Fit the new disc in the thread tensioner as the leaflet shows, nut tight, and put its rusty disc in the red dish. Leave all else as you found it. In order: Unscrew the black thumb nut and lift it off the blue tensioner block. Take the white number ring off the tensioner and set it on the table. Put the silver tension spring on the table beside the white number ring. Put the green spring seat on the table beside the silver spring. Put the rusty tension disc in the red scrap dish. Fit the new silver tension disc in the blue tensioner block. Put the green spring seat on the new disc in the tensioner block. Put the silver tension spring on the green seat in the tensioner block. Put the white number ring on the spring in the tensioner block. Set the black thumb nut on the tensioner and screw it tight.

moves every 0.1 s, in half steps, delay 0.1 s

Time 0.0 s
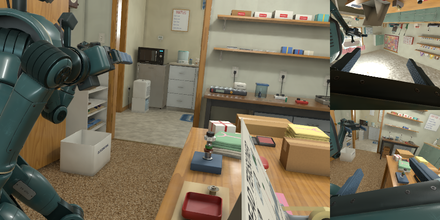C511 R468511427527507596588459478110e416572381 L446509546558507419581482556110e388573570

hold
B502499494
B506497480
B511494462
B516492448
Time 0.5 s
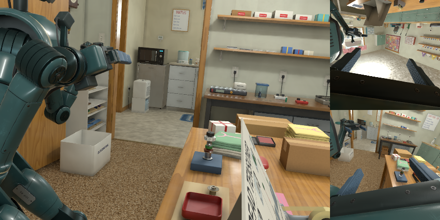C511 R468511425529507595588459476110e415572380 L449509544556507417582482554110e391573569

B518490440
B518490441
B515491448
B511494463
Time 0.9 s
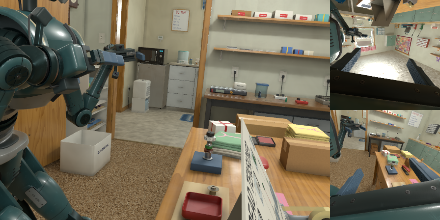C511 R467511408546507588582459460110e407572375 L470509529539507408591482538110e415573565

B505497482
hold
hold
hold
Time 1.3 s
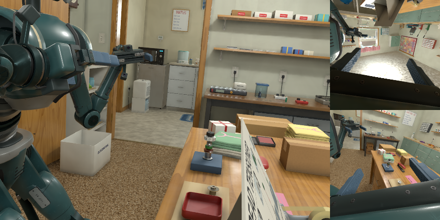C511 R466511404550507586580459456110e404572373 L475509524535507406593482533110e425573562

hold
hold
R533498500499506504500
R567494501500512510500
R592492500499516514500
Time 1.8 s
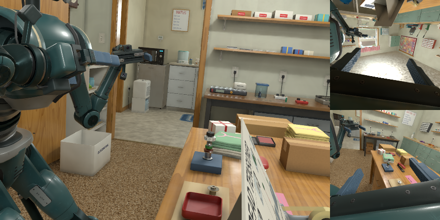C511 R468511404552507585580459455110e405572372 L474509525535507407593482533110e424573563

R607490497499520516500
R614490490501524516500
R614490482501526516500
R613488473498526518500
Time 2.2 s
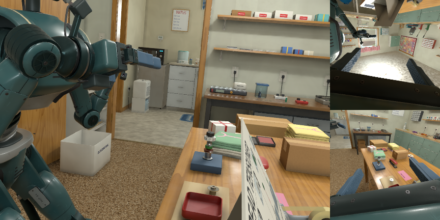C511 R490509403561514578577468445110e414563359 L475509524535507407593482533110e424573563

R612488467498526520500
R608490458500526520500
R603492453498526520500
R587494454494526519500
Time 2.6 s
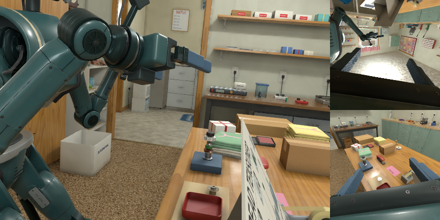C511 R514507396572524566570479432110e424548347 L475509525535507407593482533110e424573563

R566496456488526520500
R551498459484526521500e531428478
R542500461479526522500
R536502460477524522500
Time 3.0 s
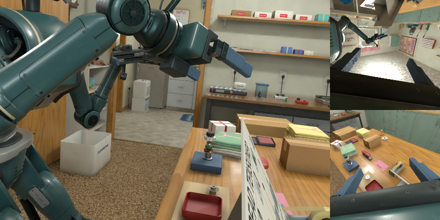C511 R529506387577540549559483421110e431531341 L475509524535507407593482533110e424573563

R532500460477524522500
R532500460480524520500
R532500460480524520500
R531500457479524522500
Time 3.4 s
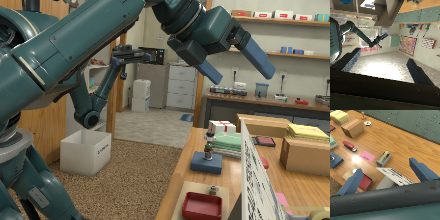C511 R536506378576559528548479415110e442523341 L475509524535507407593482533110e424573563

R527500456477524522500
R525498456477524522500
R525498454478524520500
R524498452480522520500
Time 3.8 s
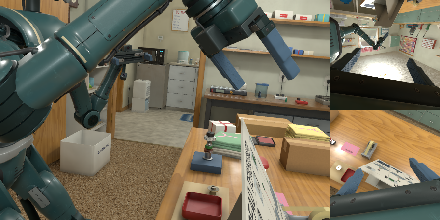C511 R542506368567574505536473411110e454517346 L475509524535507407593482533110e424573563

R522498449479522522500
R522496449477524522500
R522496449477524522500
R518498449477524522500e531456529 Le500500500
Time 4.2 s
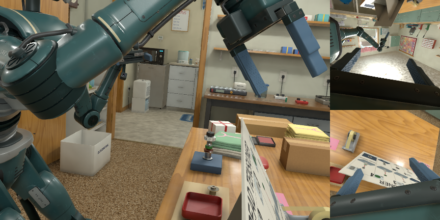C511 R546506359555583485528466410110e463509352 L475509524535507407593482533110e424573563

R517498446480522520500e526448525
R517496446480522520500e523446529
R514494448480520518500e526450534
R510494457483516515500e520460531
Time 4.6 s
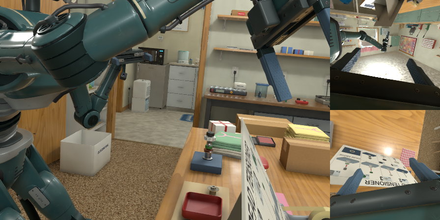C511 R549505348536586464519456412110e469499359 L475509524535507407593482533110e424573563

R506496471488512510500e514472523
R503498486
R503500496498502502500
hold
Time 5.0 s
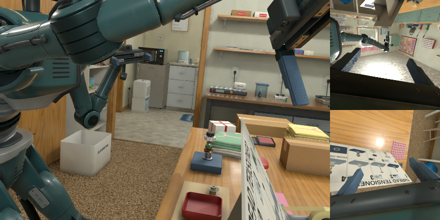C511 R551504340522585452514448416110e473492364 L475509525535507407593482533110e425573563

hold
R486504528505496497460e486506479 L518512493509500504460
R472508558511492496460e472510464 L536524485519498508460
R460512578515488495460 L551532479526498511460
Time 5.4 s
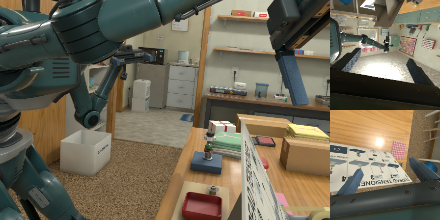C511 R550504342523585453515449415109e472493363 L476510524535510407593482533106e425572564

R456514591518486493460e467514461 L560538477530498514460
R454516599518486493465e464500464 L564542476534498515460
R454516601518486493500e463490468 L562542477534498515465
R456520601520486494500e474500477 L562542477534496515500
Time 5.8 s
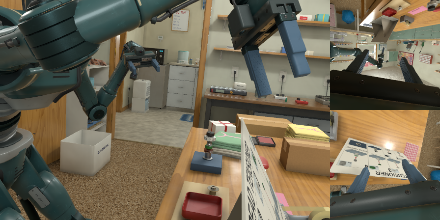C511 R543506357530588463520456412078e464495354 L486517519534529411594484530074e432565572

R460522600522486494500e485512485 L563540478534496515500
R461526602522486494500e492518490 L565540478536496515500
R461528602520486494500 L563540480534498515500
R463528603520486494500 L561540479534498513500
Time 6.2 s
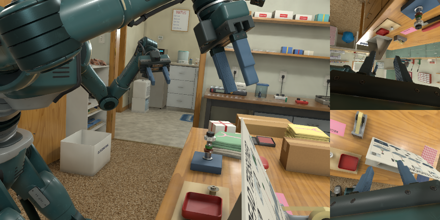C511 R535510379539590478527467410056e460496351 L500526514531554422595487528044e444553578

R465532603520484494500 L563540480534498513500
R468532602520484492500 L563536478534496515500
R470536602520486492500 L562536477534496515500e571452473
R472538600520486494500 L561536479534498513500e567448472
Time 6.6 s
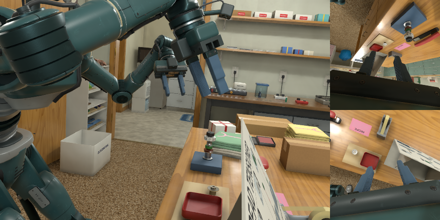C511 R527517404546589497536478409056e461500351 L515535509524577441596491526044e459545575

R474538599518486493500 L561538481534498515500e563444470
R476540599518486493500 L563538480534498515500e562438465
R477542597520484494500 L561536479534498513500e558442456
R479546596520484492500 L557536481532498512500e556446446
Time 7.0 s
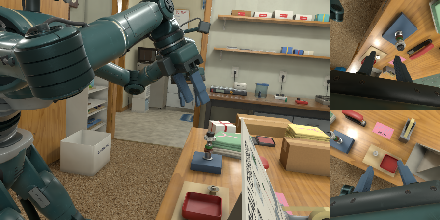C511 R522526425551585513544487411056e465505354 L528543504515592463597495525044e473532568

R481548596518486491500 L554536482532498514500e551452437
R483548595518486493500 L550538485530498512500
R484544591518486493500 L543540488529498510500
R488536573513490494500 L535536489523498509500
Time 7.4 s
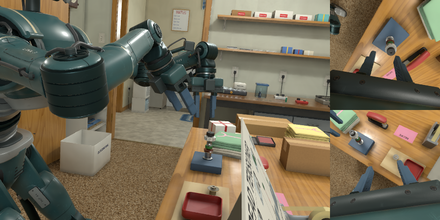C511 R518536446554579529553496415056e470513360 L539551501505599486597498526044e483523555

R492526549509492496500 L526530491519500508500
R495514526 L515516495
R496504507502498498500
L500500500
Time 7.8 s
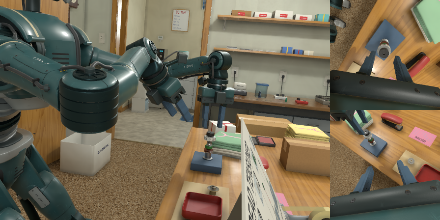C511 R517542457554575538557500418056e474519365 L545557499500600500597500526044e488520544

hold
hold
hold
L498506500500508500492
